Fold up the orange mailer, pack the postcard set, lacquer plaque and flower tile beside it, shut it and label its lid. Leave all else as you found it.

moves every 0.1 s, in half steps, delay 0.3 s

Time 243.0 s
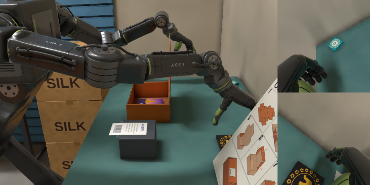C522 R573609447500600500600500493096t515481619i521613620m504613621r487614617l472610599e477550420 L553595590500600500401500483047t515484624i521422626m504423626r488422621l472420609e458571598

hold
hold
hold
R496496499
hold
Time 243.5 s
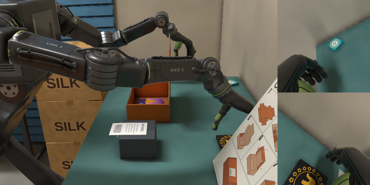C522 R573611447500600500600500493096t515481619i521613620m504613621r487614617l472610599e477550420 L553595590500600500401500483047t515484624i521422626m504423626r488422621l472420609e458571598

R496496497
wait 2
R496514499
R496532501
R495542503
R498540502
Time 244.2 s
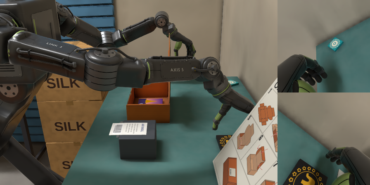C522 R573611447500600500600500493096t515481619i521613620m504613621r487614617l472610599e477551421 L553595590500600500401500483047t515484624i521422626m504423626r488422621l472420609e458571598

R496536499
R496534499
R496526499
R496516499
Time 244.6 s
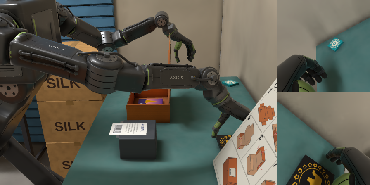C522 R573620447500600500600500493096t515481619i521613620m504613621r487614617l472610599e477555426 L554595590500600500401500483047t515484624i521422626m504423626r488422621l472420609e458571598

R494508497
hold
hold
hold
